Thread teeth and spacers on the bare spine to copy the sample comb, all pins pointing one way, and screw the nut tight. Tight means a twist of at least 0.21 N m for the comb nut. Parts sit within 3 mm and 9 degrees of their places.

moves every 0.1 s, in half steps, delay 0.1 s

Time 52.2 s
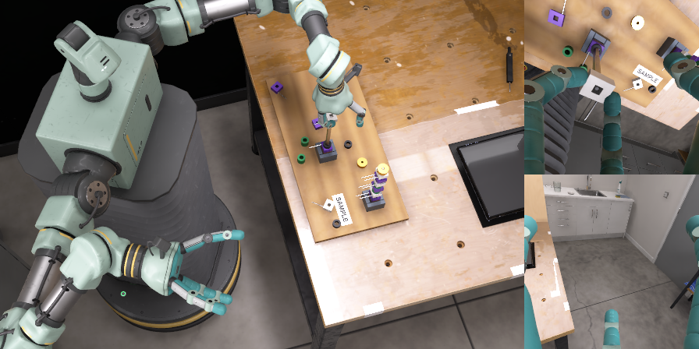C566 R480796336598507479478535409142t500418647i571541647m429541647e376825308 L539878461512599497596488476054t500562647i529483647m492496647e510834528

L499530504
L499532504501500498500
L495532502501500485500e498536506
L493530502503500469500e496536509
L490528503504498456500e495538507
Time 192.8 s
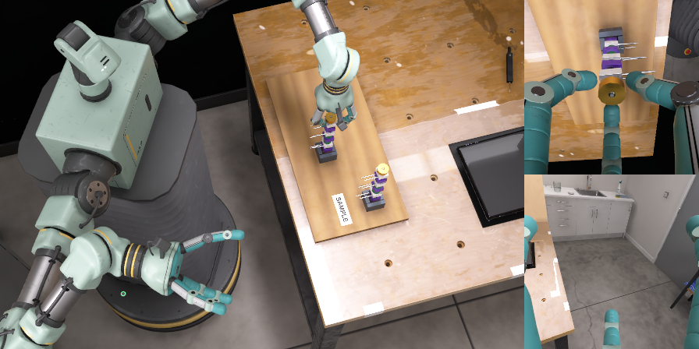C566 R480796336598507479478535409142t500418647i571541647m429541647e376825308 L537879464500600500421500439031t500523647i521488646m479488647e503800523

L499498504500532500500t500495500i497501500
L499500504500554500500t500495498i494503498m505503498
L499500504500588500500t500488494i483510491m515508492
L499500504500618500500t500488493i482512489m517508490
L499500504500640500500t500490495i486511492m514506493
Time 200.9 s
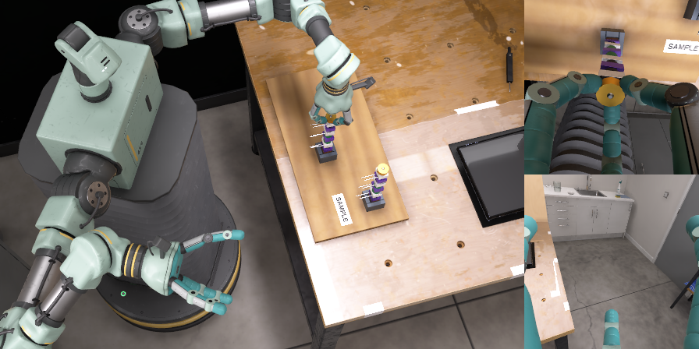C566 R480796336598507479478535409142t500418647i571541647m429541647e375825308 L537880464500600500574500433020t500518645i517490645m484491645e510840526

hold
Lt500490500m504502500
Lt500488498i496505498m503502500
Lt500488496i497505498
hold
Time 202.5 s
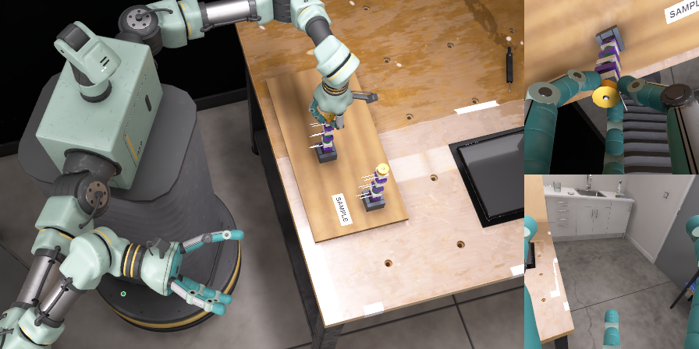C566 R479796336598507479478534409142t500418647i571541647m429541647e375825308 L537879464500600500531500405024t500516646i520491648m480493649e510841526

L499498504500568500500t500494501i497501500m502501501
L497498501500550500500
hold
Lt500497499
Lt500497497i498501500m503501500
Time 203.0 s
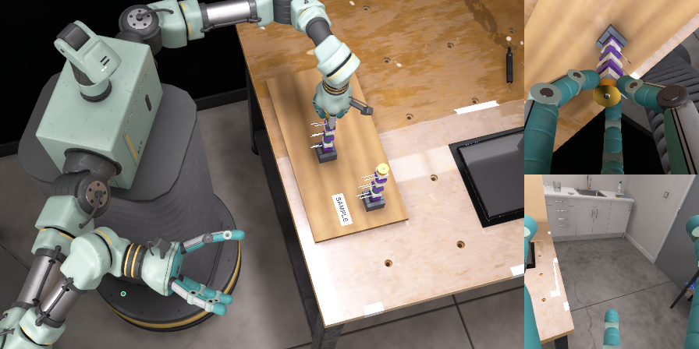C566 R480796336598507479478535409142t500418647i571541647m429541647e376825308 L537879464500600500491500400022t500514648i520490649m481491651e511843525

Lt500497496
hold
Lt500498498i499500500m502501500
Lt500499500m501500500
Lt500501502i501500500m499499500
Lt500503501i502499499m498499499
Lt500504501i503498499m497498499
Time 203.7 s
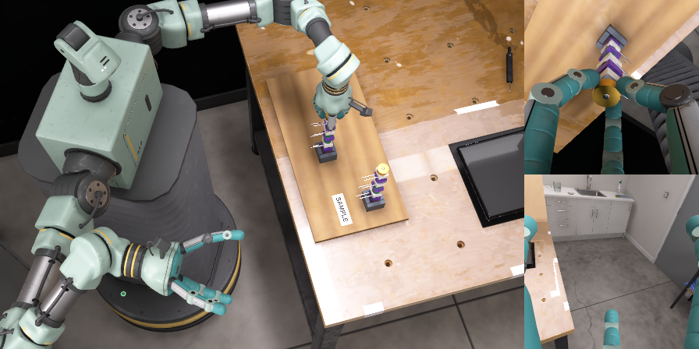C566 R480796336598507479478535409142t500418647i571541647m429541647e375825308 L537879464500600500490500401024t500515646i521490650m480491652e511843525

Lt500505500i504497499m496497499
Lt500511500i507495499m491494497
Lt500513500i506495499m492494497
Lt500510500i502497499m495496497
Li500499499m499498498
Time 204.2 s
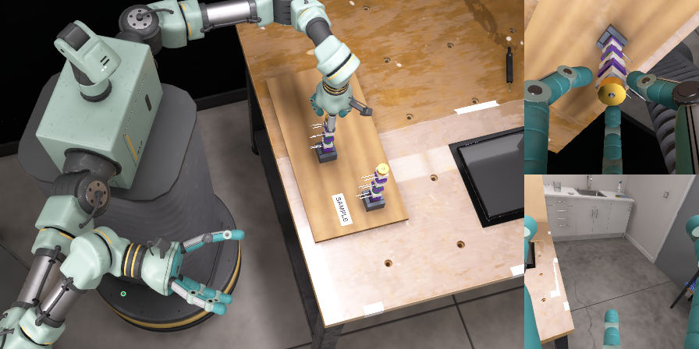C566 R480796336598507479478534409142t500418647i571541647m429541647e375825308 L537879464500600500490500401044t500528647i528485648m473486649e511843525

Li498500499m501500499
Lm502500499
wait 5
L499500504
hold
hold
hold
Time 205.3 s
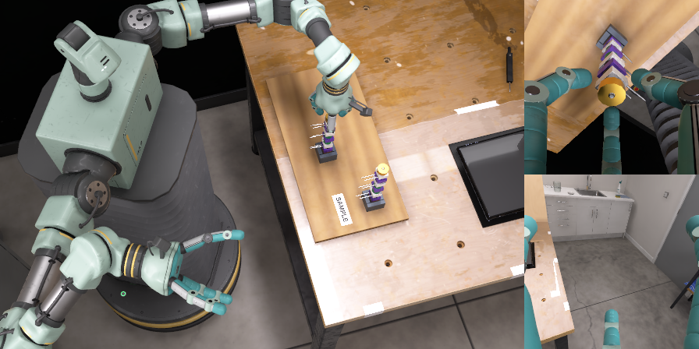C566 R480796336598507479478535409142t500418647i571541647m429541647e375825308 L537880464500600500490500401045t500530647i526485647m474485647e511843525

hold
L497498501500450500500
L497498501500402500500
L497496501500360500500
L497496503500352500500
L499496504500386500500
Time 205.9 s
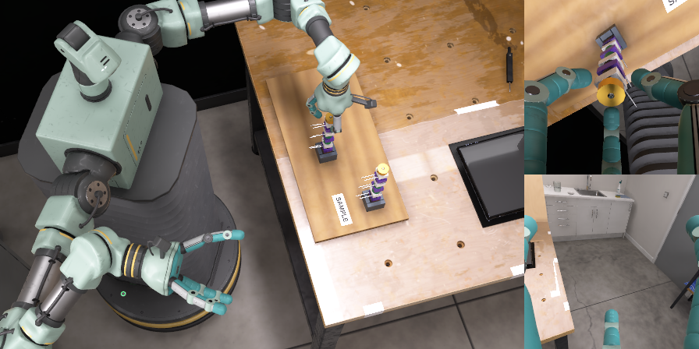C566 R480796336598507479478534409142t500418647i571541647m429541647e375825308 L537880464500600501528501404045t500530647i526485647m474485647e510839526

hold
L499498504
hold
hold
hold
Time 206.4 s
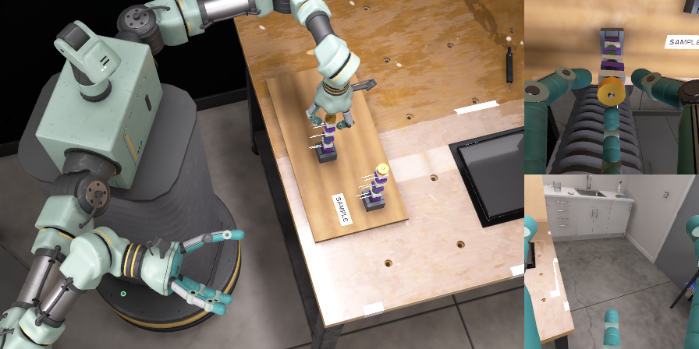C566 R480796336598507479478534409142t500418647i571541647m429541647e375825308 L537879464500600501570501429045t500530647i526485647m474485647e510834527

Lt500495500i496503500m504502500
Lt500487500i489507500m511506500
hold
Lt500497499i495503499m504503499
Lt500489495i485508493m514509493
Lt500483491i479512487m521512487
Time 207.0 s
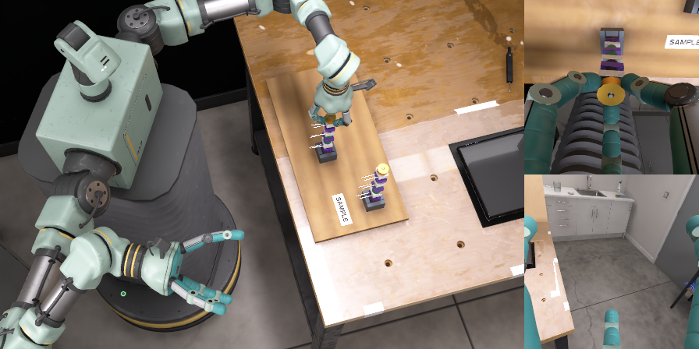C566 R480796336598507479478535409142t500418647i571541647m429541647e375825308 L537879464500600501570501429025t500521647i518490647m482490647e510834527

Lt500479490i475514485m525514485
Lt500477488i472516481m528515482
Li473516481m527515482
Lt500479489m526514483
Lt500480489i474516482m525513484
hold
Lt500481490i475516483m524513485
L497498501498502499500i476516484
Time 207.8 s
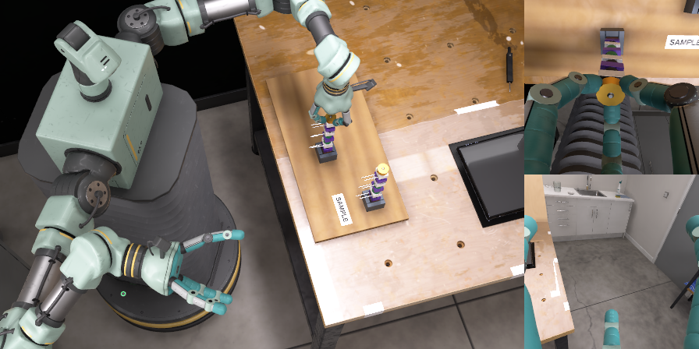C566 R480796336598507479478534409142t500418647i571541647m429541647e375825308 L537880464500600501570501429020t500517646i516490646m484491646e510834528

L497500501498520499500m524512485
L497502503500542500500
L499502504500560500500
L499502504500568500500
L499502504500570500500
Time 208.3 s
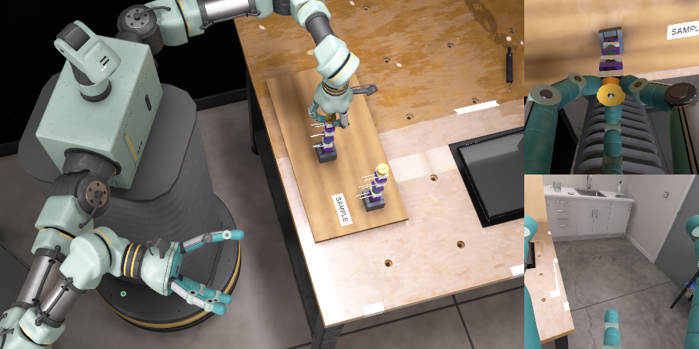C566 R480796336598507479478535409142t500418647i571541647m429541647e376825308 L537880464500600500554500416020t500517646i515489646m483492646e510836527

L499502502500572500500t500482490i479520484m525509485
L497502501500572500500i482521485m526508486e502536488
L497500501500570500500i484523486m527507486
L497500501500552500500t500481490i486524486
Lt500480490i487527486m528504486
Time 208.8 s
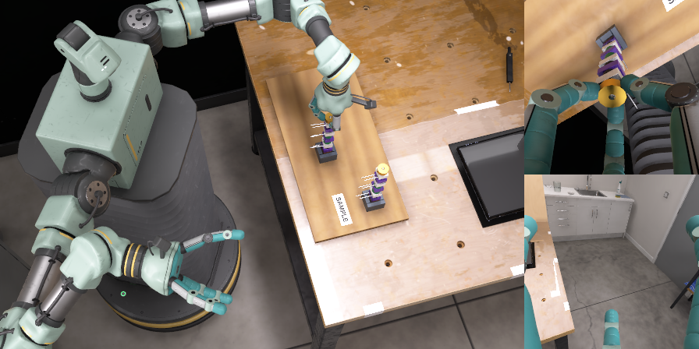C566 R480796336598507479478534409142t500418647i571541647m429541647e375825308 L537880464500600500511500401020t500519646i510485645m484496645e510841526

Lt500479489i486529484m522500489
Lt500481491i487529485m519499491
hold
Li487530485m516500492
L499500502i486529485m514501493
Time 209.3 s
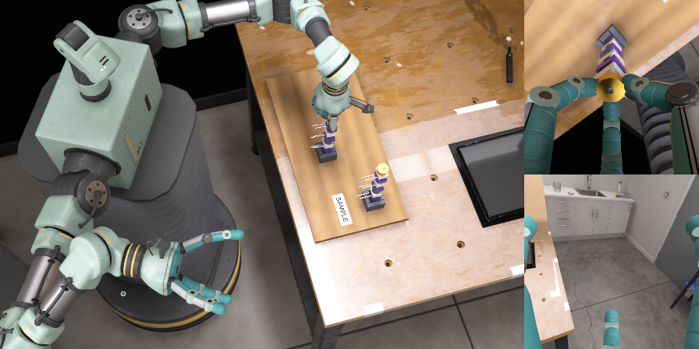C566 R479796336598507479478535409142t500418647i571541647m429541647e375825308 L537880464500600500502500400018t500519646i514487646m490494644e511842526

Lt500485493i486520489m509502495
Lt500495498i495507497m503501499
Lt500501500i500499500m498501500
Lt500502500i501498500m498500500
Lt500503500i502498500m497499500
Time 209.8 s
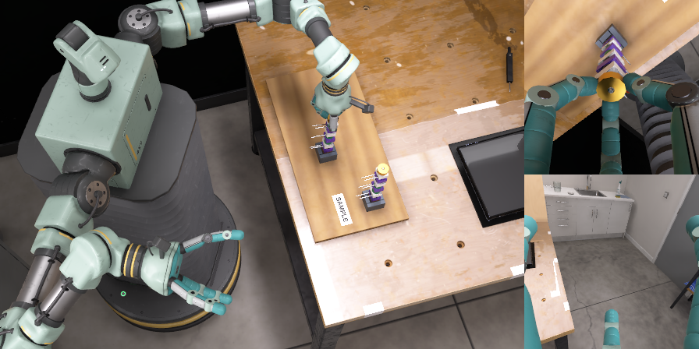C566 R480796336598507479478535409142t500418647i571541647m429541647e375825308 L537880464500600500502500400021t500521647i515486646m489493644e511842526

Lt500504500i504498500m496498500
Lt500509499i511497500m487493501
Lt500507500i511499501m487493502
Lt500504500i507500501m490495502
hold
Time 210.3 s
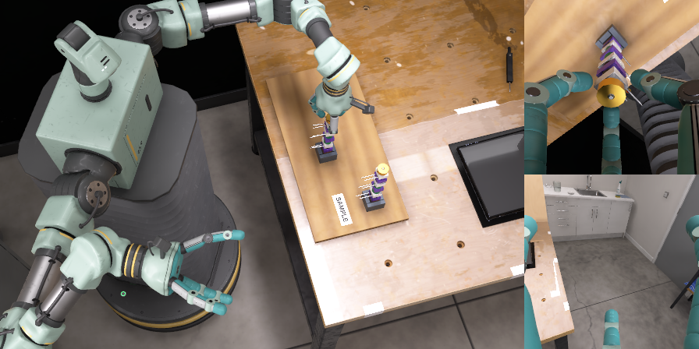C566 R480796336598507479478534409142t500418647i571541647m429541647e375825308 L537880464500600500502500400041t500530647i525484646m477487645e511842525

Li500501500
Li500501500
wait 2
L497482503t500504500i503498500m496497501
L497466503
L492442505
L485424507m498499500
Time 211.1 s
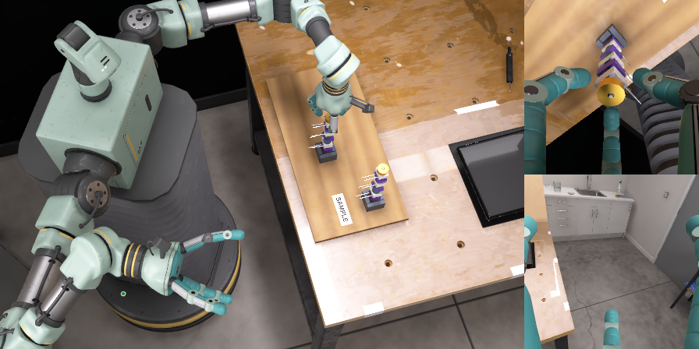C566 R480796336598507479478535409142t500418647i571541647m429541647e375825308 L537879464500600500502500400048t500533647i528484647m472484647e511841526

L470414512i501500500
L455412517e487414523
L438420522e481418533
L431432525
L433452526
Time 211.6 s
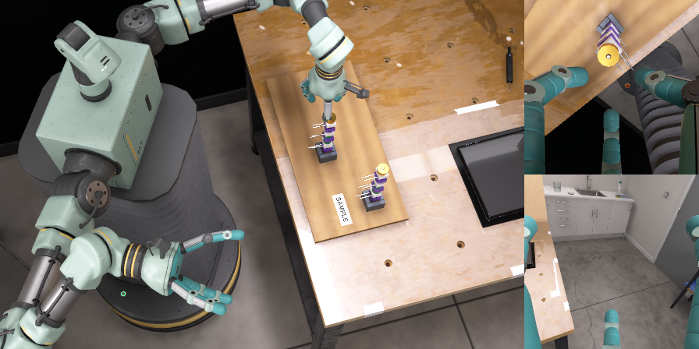C566 R480796336598507479478535409142t500418647i571541647m429541647e376825308 L531864466501600500502500400052t500534647i529483647m471483647e509826529

L443470521
L462482516
hold
hold
L497498503
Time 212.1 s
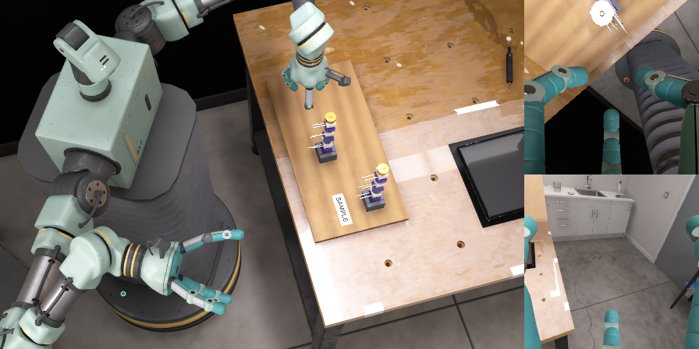C566 R480796336598507479478534409142t500418647i571541647m429541647e376825308 L521857469500600500502500400052t500534647i529483647m471483647e506819534

hold
hold
L509510499500482500500t500497499i497502499m503502499
L520522493500460500500t500491497i489507496m511507496
L537540486500432500500t500497499i497502499m503502499
L549552482500412500500t500491497i489506496m511506496
